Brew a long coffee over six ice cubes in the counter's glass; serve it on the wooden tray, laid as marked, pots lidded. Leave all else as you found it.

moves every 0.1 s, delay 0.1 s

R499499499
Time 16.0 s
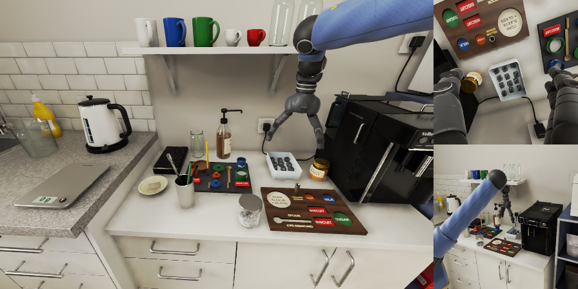C528 R572577395500600500409499542152t500408677i515590678m485590678e615475293 E525528

R499497499
R498494500e499497503
R498489500e499492503
R499485499e500488503
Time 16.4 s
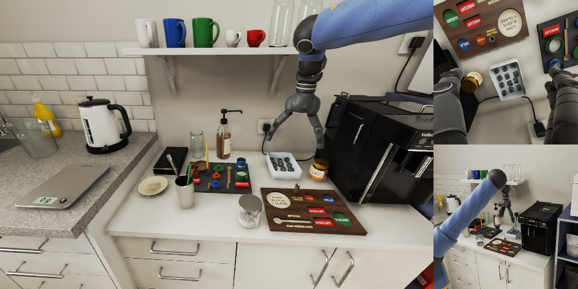C528 R572577395499600500409499541152t500408677i515590678m485590678e615474293 E525528

R499481499e501485502
R499477500e500482502
R498473500e498480502
R498474499e498480502
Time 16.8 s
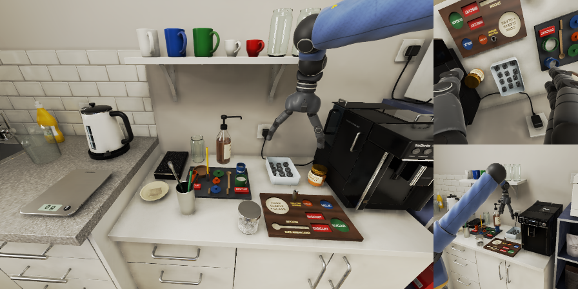C528 R572576395499600500409499542152t500408677i515590678m485590678e614474293 E525528

R498475499e499480502
R499478499e500482503
R499479500e500482503
R499478500e499481503
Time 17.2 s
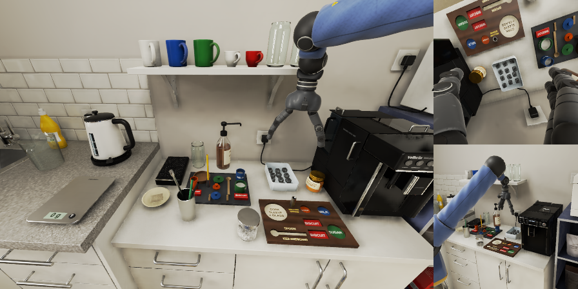C528 R572576395499600500409499541152t500408677i515590678m485590678e614474293 E525528

R498479500e500481503
R498478499e500481503
R498477499e500481502
R499478499e500482502
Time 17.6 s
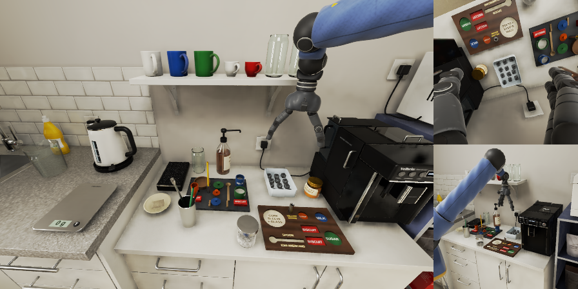C528 R572576395499600500409499541152t500408677i515590678m485590678e614474292 E525528

R499480499e500483503
R498479500e500482503
R498477500e500481503
R498477499e500481502
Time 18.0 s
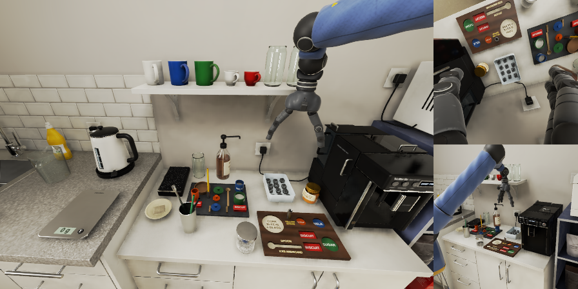C528 R572576395499600500409499541152t500408677i515590678m485590678e614474293 E525528

R498477499e500481502
R499478499e500482503
R499479499e500482503
R498479500e499482503
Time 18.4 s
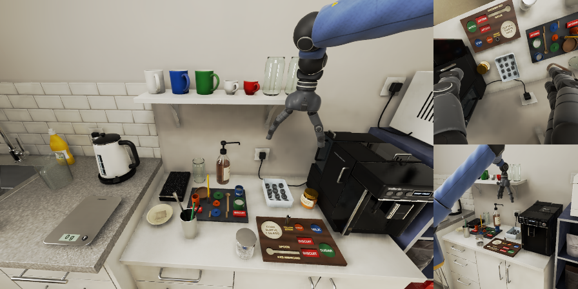C528 R572576395499600500409499541152t500408677i515590678m485590678e614474292 E525528

R498478500e499482503
R498478499e500482502
R498479499e500482502
R499479499e500483503
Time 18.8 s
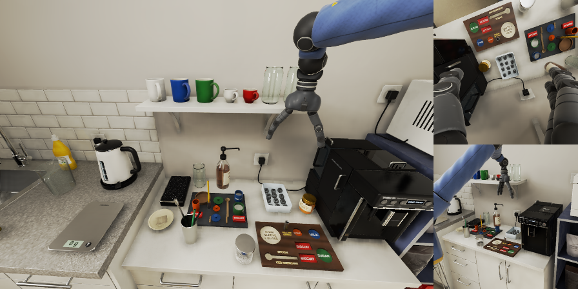C528 R572576395499600500409499541152t500408677i515590678m485590678e614474292 E525528

R499481499e500483503
R498485499e501485504
R498490500e501490504
R498495500e501497504
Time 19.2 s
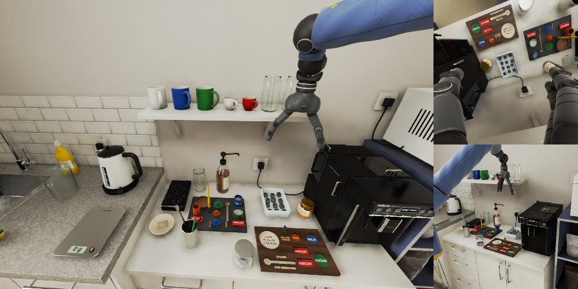C528 R572577395499600500409499541152t500408677i515590678m485590678e615474293 E525528

R499498499
hold
hold
hold
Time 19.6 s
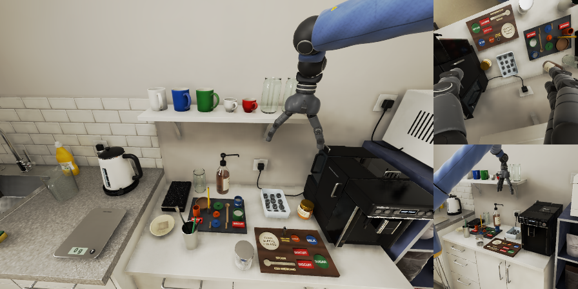C528 R572578395499600500409499541152t500408677i515590678m485590678e615475293 E525528

B499501501
B491506507
R497498499 B480514516
B468522526
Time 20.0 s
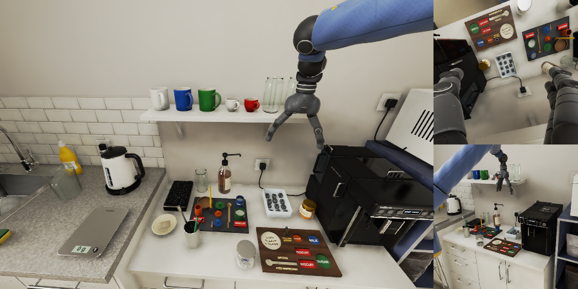C528 R571578394499600500409499542152t500408677i515590678m485590678e612474292 E525528

B459527533
B454531537
B453532538
B456529536
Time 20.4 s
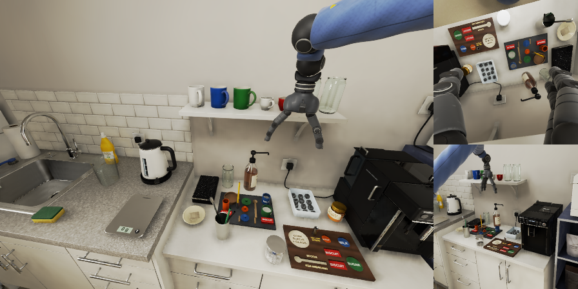C528 R571577394500600500409500541152t500408677i515590678m485590678e615474293 E525528

B462525531
B472519523
B485511512
B495507507
